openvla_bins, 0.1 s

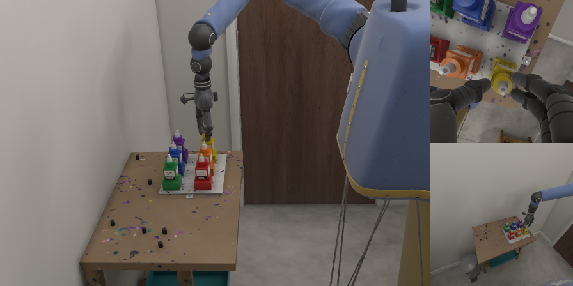R -31 -39 1856, 6 89 46, -18 -44 88, 32, tips 0 -28 176, 15 25 177, -15 27 177. Base. Camera 946, -6 -89 -46

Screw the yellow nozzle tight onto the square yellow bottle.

128 128 128 128 127 126 53 128 128 128 128 129 128 128 128 128 128 128 128
